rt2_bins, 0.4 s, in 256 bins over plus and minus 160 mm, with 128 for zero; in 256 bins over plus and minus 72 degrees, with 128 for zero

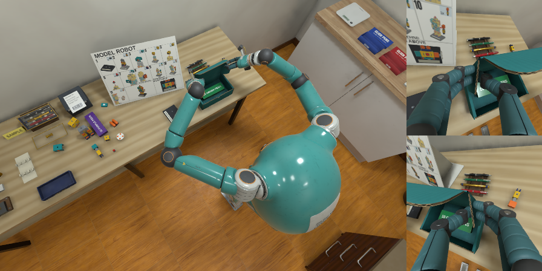R 653 -112 944, 61 35 -71, 29 -93 -21, 0, tips 0 -9 145, 12 6 146, -12 9 147. L 660 101 944, 59 -38 -72, -34 -92 21, 0, tips 0 8 146, 12 -6 146, -12 -8 147. Base. Camera 135 477 1877, 25 -25 -94, -56 -83 7

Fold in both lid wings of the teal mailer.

0 111 132 120 143 114 118 255 128 128 128 128 129 129 128 128 128 112 125 120 112 115 138 255 128 128 128 128 127 129 128 128 128 128 128 128
